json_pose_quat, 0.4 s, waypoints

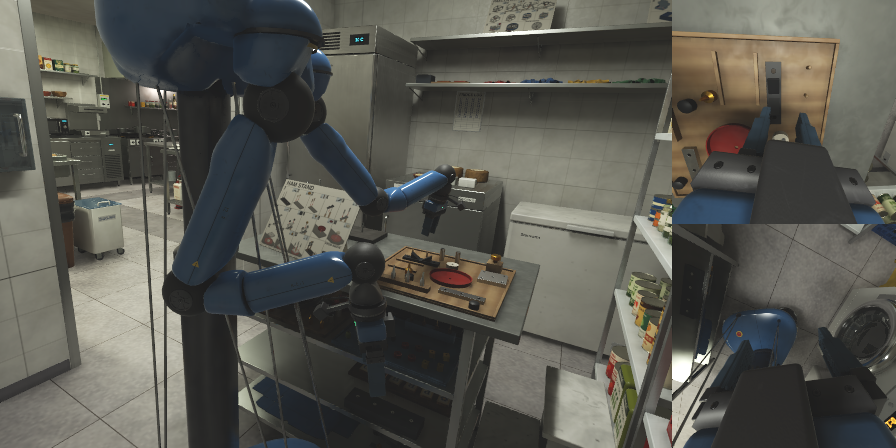R 269 -215 918, 15 0 -99, 8 -100 1, 94. L 530 550 994, -11 14 -98, 64 77 4, 38. Base. Camera 186 -858 1383, -1 96 -26, 100 2 5
{"right": {"position": [0.269, -0.215, 0.918], "rotation": [0.002, 0.996, 0.038, 0.075], "gripper": 0.094}, "left": {"position": [0.530, 0.550, 0.994], "rotation": [0.078, -0.335, -0.938, -0.048], "gripper": 0.038}, "base": [0.000, 0.000, 0.000]}

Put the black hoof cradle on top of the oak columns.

{"left": {"position": [0.510, 0.544, 0.923], "rotation": [0.123, -0.253, -0.959, -0.032]}}
